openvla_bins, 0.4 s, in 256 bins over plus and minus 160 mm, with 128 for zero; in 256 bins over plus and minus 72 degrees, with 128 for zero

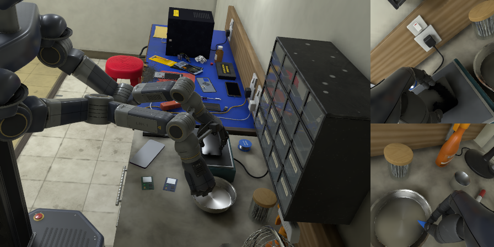R 54 208 1071, -4 62 79, 53 68 -51, 0, tips 18 43 124, 17 52 125, 6 45 63, -10 43 56, -22 41 51. L 86 76 1239, -9 82 56, -100 -6 -7, 52, tips 14 -24 124, 24 -90 126, 7 -93 126, -10 -42 56, -22 -41 51. Camera 852, 10 -82 -56

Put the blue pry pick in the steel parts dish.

136 130 128 127 128 128 0 128 128 128 128 128 128 128 128 128 128 128 128 128 128 128 129 129 128 128 128 128 100 128 128 128 128 128 128 128 128 128 128 128 128 128 128 128
